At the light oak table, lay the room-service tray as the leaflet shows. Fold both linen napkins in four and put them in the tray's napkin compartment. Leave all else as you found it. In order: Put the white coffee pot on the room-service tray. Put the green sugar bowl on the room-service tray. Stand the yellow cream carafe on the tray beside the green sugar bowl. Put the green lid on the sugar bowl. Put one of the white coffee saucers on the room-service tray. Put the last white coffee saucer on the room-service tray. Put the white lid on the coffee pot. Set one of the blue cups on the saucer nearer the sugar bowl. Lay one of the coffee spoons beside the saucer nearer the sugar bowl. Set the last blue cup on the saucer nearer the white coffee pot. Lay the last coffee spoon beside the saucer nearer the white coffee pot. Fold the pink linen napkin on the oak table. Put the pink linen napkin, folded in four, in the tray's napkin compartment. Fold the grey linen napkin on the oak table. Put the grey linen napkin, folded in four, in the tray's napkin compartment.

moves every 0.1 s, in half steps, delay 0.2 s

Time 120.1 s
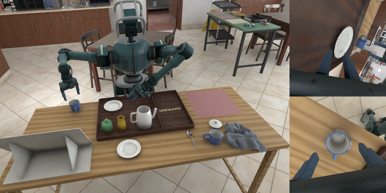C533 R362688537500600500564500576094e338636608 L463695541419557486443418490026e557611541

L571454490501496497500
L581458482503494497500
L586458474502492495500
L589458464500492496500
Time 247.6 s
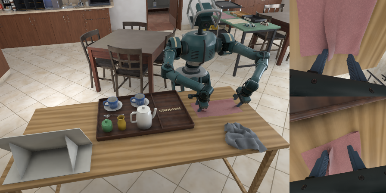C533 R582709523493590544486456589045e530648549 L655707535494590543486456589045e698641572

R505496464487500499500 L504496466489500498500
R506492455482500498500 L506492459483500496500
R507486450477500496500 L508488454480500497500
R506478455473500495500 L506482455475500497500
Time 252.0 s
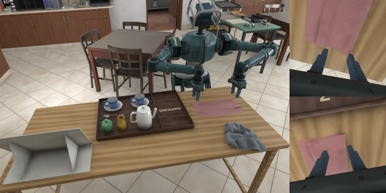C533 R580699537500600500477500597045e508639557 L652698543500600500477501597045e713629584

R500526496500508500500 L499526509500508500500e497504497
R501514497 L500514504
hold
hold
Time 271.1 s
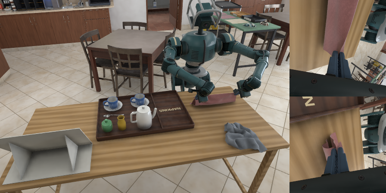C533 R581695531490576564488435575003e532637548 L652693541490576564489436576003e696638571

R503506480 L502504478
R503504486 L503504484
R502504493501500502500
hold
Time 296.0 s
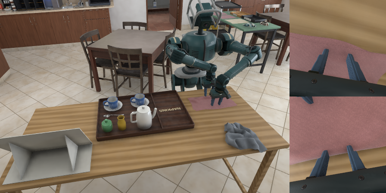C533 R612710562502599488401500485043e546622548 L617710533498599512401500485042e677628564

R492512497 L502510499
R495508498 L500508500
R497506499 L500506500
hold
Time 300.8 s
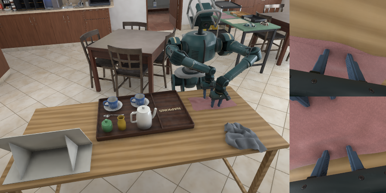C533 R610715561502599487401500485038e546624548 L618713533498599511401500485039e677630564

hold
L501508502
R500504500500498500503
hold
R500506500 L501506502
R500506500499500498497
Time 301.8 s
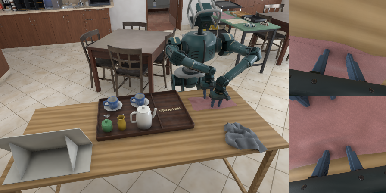C533 R610715561502599487401500485038e546624548 L618713533498599511401500485040e677630564

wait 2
R500506500502500499503 L501506502
hold
R500504500500500500497
hold
R500506500500500500497 L501508502502500499497
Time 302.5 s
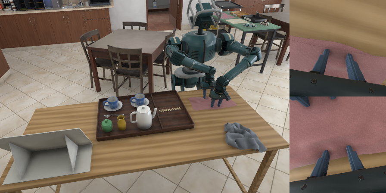C533 R610715561501599488401500485040e546625548 L618713533498599511401500485039e677630564

hold
L501506502501500502497
hold
hold
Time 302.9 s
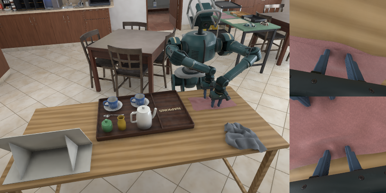C533 R610715561501599487401499485035e546624548 L617713533498599511401500485034e677630564

L501508502
R500506500501500497497 L501508502502500499497
hold
R500506500500500500500 L498506501502500499497
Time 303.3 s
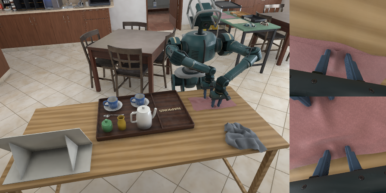C533 R610715561501599487401499485035e546624548 L618713533498599511401500485031e677630564

R500506500500500500497
hold
L501508502
R500504500500500500497 L501508502501500502497
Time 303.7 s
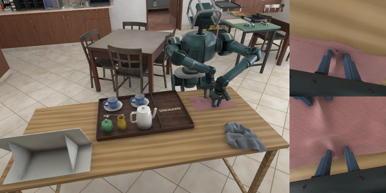C533 R610715561501599487401499485029e546624548 L617713533498599512401500485028e677630564

R500506500
L501506502
hold
R500506500502500499497 L500506500502500499497
hold
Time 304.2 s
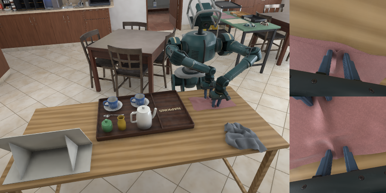C533 R610715561501599487401499485027e546624548 L617713533498599511401500485025e677630564

R500506500500500500497 L501508502500500500497
hold
hold
L501506502
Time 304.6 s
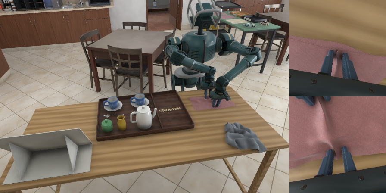C533 R610715561501599487401499485021e546625548 L617713533498599512401500485020e677630564

R500504500501500497497 L501506502502500499497
hold
R500506500500500500497
hold
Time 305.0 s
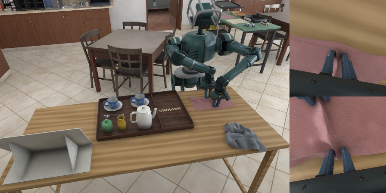C533 R610715561502599488401500485019e546625548 L617713533498599511401500485017e677630564

L502508499
hold
R500506500500500500497 L501508502500500500497
hold
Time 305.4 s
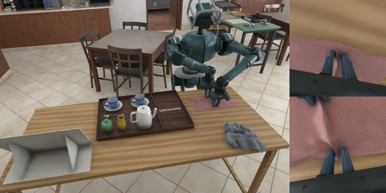C533 R610715561501599487401499485016e546625548 L617713533498599512401500485017e677630564

L503506501502500499497
hold
hold
L500508500
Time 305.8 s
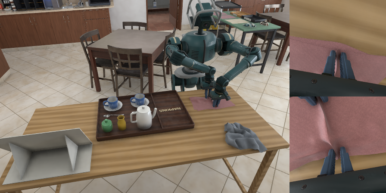C533 R610715561501599487401499485014e546624548 L617713533498599512401500485012e677630564

R500506500502500499497 L500508500500500500497
L503508501500500500507
L503506501
hold
hold
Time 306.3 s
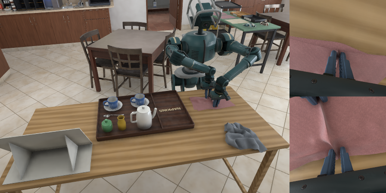C533 R610715561501599488401500485014e546625548 L617713533498599511401500485009e677630564

L503508501
hold
R500506500500500500497
hold
L503506501
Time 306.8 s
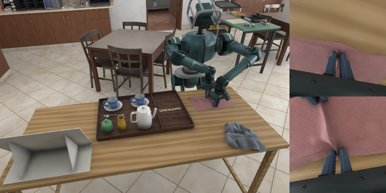C533 R610715561501599488401500485011e546625548 L617713533498599511401500485009e677630564

R500500500 L500500500500500500500
hold
R500502500500500500503
L500502500
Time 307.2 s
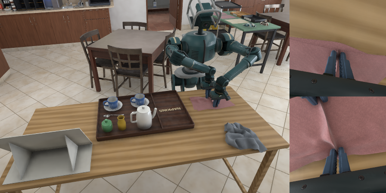C533 R610715561501599488401500485007e546625548 L617713533498599511401500485009e677630564

hold
R500500500500500500497
R500502500
R500502500500500500504
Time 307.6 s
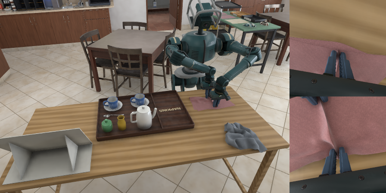C533 R610715561501599488401500485009e546625548 L617713533498599511401500485009e677630564

hold
R499504498 L500504500
R499504498500500500497
hold
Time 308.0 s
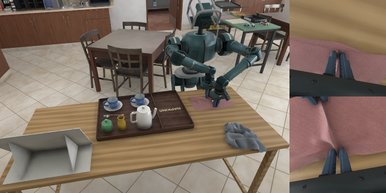C533 R610715561501599488401500485010e546625548 L617713533498599511401500485009e677630564

L500504500500500500509
R500502500
hold
hold
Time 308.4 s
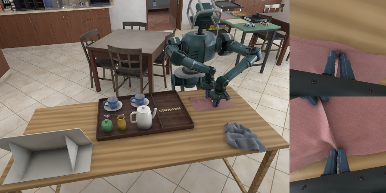C533 R610715561501599488401500485005e546625548 L617713533498599511401500485015e677630564

R500504500500500500497 L502502499500500500509
hold
L500504500
hold
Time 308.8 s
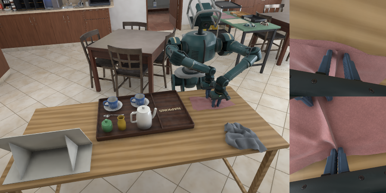C533 R610715561501599488401500485003e546625548 L617713533498599511401500485026e677630564

R500502500 L500504500502500499509
R500502500500500500507
R500504500
hold
L500502500500500500508
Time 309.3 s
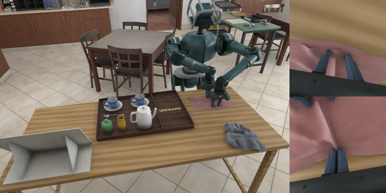C533 R610715561501599487401500485004e546625548 L617713533498599511401500485035e677630564

hold
R500502500 L502504499
hold
hold
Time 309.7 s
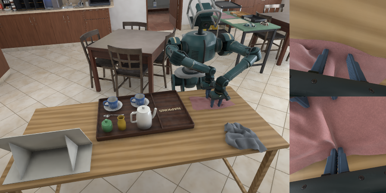C533 R610715561501599487401500485004e546625548 L617713533498599511401500485043e677630564

hold
L500500500503500501500
L501496497504500500500
L502492495507500502500
L500490494510500503500
L502494489510500503500
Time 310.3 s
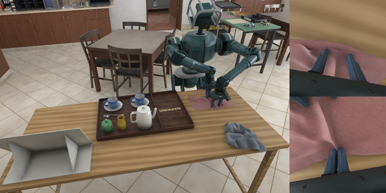C533 R610715561501599488401500485004e546625548 L617713533498599513401500485043e677630564

L501498485509500501500
L501502487509500501500
L500502489
L502504493
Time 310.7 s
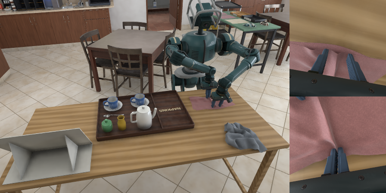C533 R610715561501599487401500485004e546625548 L618711530496598521401500485043e675632564

L501508497
hold
hold
hold
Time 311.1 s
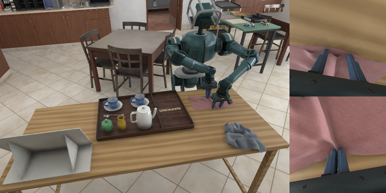C533 R610715561501599487401500485004e546625548 L618713529496597522401499485043e674634563

L500502500
L500504500
L501508502
L501508502
L501510502
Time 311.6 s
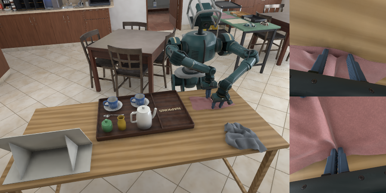C533 R610715561501599487401500485004e546625548 L618713529496598522401500485043e674634563

hold
L499510503503500501497
L501508502
L499508503501500502497
L499508503500500500500
hold
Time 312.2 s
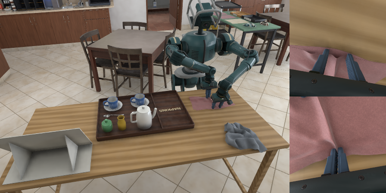C533 R610715561501599487401500485004e546625548 L618713529496597522401500485040e674634563

hold
L498508501501500502497
hold
L501508502503500501497
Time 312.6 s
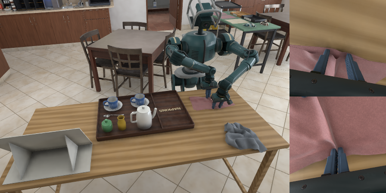C533 R610715561501599487401500485004e546625548 L618713529497598522401500485038e673634563

hold
hold
hold
L501508502500500500497
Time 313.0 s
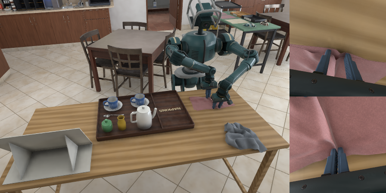C533 R610715561501599487401500485004e546625548 L618713529496597522401500485032e673634563

hold
L498508501500500500497
hold
hold
